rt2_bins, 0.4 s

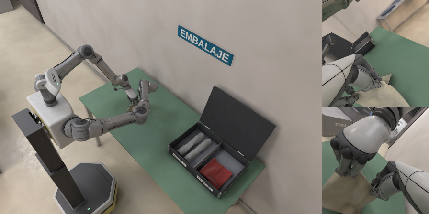R 731 -10 151, 4 2 -100, -3 100 1, 0, tips 16 38 135, 25 54 136, 5 55 136, -11 51 132. L 628 -13 151, 8 -2 -100, -4 100 -2, 0, tips 17 -41 135, 26 -52 135, 7 -54 137, -11 -52 132. Base. Camera -143 -1110 1603, 47 47 -75, 72 -69 2

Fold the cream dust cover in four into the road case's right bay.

0 127 127 152 128 128 128 255 128 128 128 128 128 128 128 128 128 128 128 128 127 128 152 128 129 126 255 128 128 127 128 128 128 128 128 128 128 128 128 128 128 128
